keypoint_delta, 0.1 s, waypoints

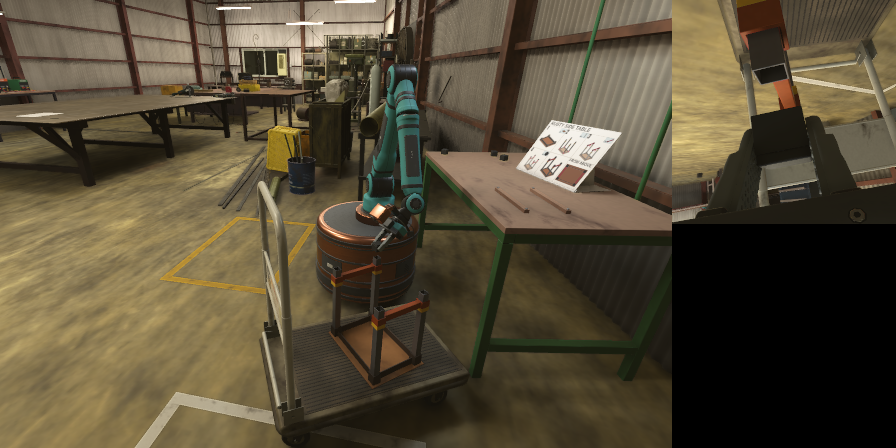R 177 648 1249, -65 67 -37, 49 0 -87, 33. Base. Camera 1214, 0 40 91, 100 -1 0

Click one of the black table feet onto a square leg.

R499519499517500471484500529 B500500500
